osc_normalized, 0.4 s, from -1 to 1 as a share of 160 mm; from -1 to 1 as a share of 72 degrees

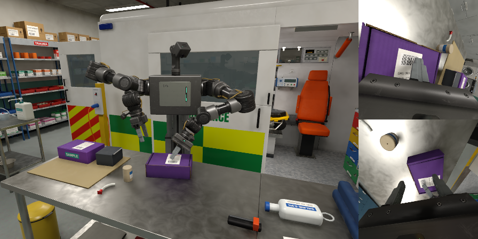R 517 -129 211, 2 27 -96, -100 5 0, 70. L 516 20 102, 39 -54 -75, -4 -82 57, 0. Base. Camera 1542 139 586, -96 -8 -26, -8 100 -1

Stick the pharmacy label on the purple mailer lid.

[0.000, 0.000, 0.000, 0.000, 0.000, 0.000, -0.26, 0.026, 0.003, -0.095, 0.000, 0.000, 0.000, 1.00, 0.000, 0.000, 0.000]
